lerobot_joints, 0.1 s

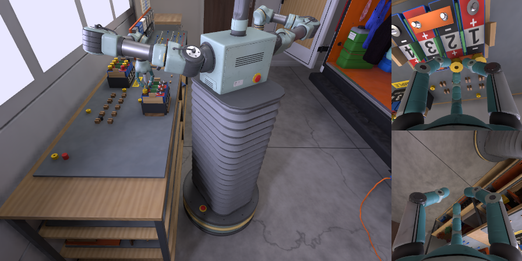R joints 120 85 -108 125 -123 122 108, 328 -421 232, 0 0 -100, 33 94 0, 34, tips 0 -25 146, 22 12 147, -22 12 147. L joints 119 62 -128 125 -111 87 -161, 387 318 163, 0 0 -100, -97 23 0, 26, tips 0 21 147, 19 -11 147, -18 -11 146. Torso joints 378. Base. Camera -691 615 729, 67 -39 -64, -50 -87 1
{"right_j1.pos": 120.0, "right_j2.pos": 84.8, "right_j3.pos": -107.9, "right_j4.pos": 125.4, "right_j5.pos": -122.7, "right_j6.pos": 121.6, "right_j7.pos": 108.3, "right_grip.pos": 24, "right_thumb_x.pos": 0.0, "right_thumb_y.pos": -25.2, "right_thumb_z.pos": 146.4, "right_index_x.pos": 21.8, "right_index_y.pos": 12.5, "right_index_z.pos": 146.8, "right_middle_x.pos": -21.5, "right_middle_y.pos": 12.4, "right_middle_z.pos": 146.9, "left_j1.pos": 119.0, "left_j2.pos": 62.1, "left_j3.pos": -127.6, "left_j4.pos": 125.2, "left_j5.pos": -111.2, "left_j6.pos": 86.9, "left_j7.pos": -160.7, "left_grip.pos": 18, "left_thumb_x.pos": 0.0, "left_thumb_y.pos": 21.1, "left_thumb_z.pos": 146.6, "left_index_x.pos": 18.9, "left_index_y.pos": -10.6, "left_index_z.pos": 146.8, "left_middle_x.pos": -17.7, "left_middle_y.pos": -10.7, "left_middle_z.pos": 146.3, "t1.pos": 378.1, "forward.pos": 0.0, "left.pos": 0.0, "turn_left.pos": 0.0}

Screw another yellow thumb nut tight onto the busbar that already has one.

{"right_j1.pos": 120.0, "right_j2.pos": 84.8, "right_j3.pos": -107.9, "right_j4.pos": 125.4, "right_j5.pos": -122.7, "right_j6.pos": 121.6, "right_j7.pos": 108.3, "right_grip.pos": 24, "right_thumb_x.pos": 0.0, "right_thumb_y.pos": -24.9, "right_thumb_z.pos": 146.4, "right_index_x.pos": 22.2, "right_index_y.pos": 13.1, "right_index_z.pos": 146.8, "right_middle_x.pos": -22.2, "right_middle_y.pos": 12.9, "right_middle_z.pos": 147.0, "left_j1.pos": 119.5, "left_j2.pos": 62.2, "left_j3.pos": -126.7, "left_j4.pos": 125.2, "left_j5.pos": -110.8, "left_j6.pos": 88.3, "left_j7.pos": -155.0, "left_grip.pos": 19, "left_thumb_x.pos": 0.0, "left_thumb_y.pos": 20.9, "left_thumb_z.pos": 146.4, "left_index_x.pos": 18.2, "left_index_y.pos": -10.3, "left_index_z.pos": 146.7, "left_middle_x.pos": -17.2, "left_middle_y.pos": -10.6, "left_middle_z.pos": 146.2, "t1.pos": 378.1, "forward.pos": 0.0, "left.pos": 0.0, "turn_left.pos": 0.0}
